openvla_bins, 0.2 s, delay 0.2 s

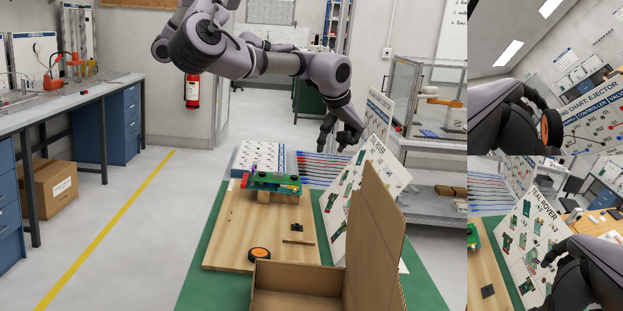R 255 -19 1060, -25 90 35, 86 4 51, 41, tips 15 8 125, 24 85 125, 5 43 74, -11 40 66, -27 38 59. L 252 -351 1639, 59 73 36, -79 61 7, 32, tips 13 -16 124, 24 -80 125, 5 -45 63, -12 -43 56, -28 -40 51. Base. Camera 597, 6 -95 -31

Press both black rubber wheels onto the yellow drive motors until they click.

110 150 127 107 144 123 111 128 128 128 128 128 128 128 128 128 128 128 128 128 128 128 128 128 128 128 128 128 46 129 128 129 128 128 128 128 128 128 128 128 128 128 128 128 128 128 128
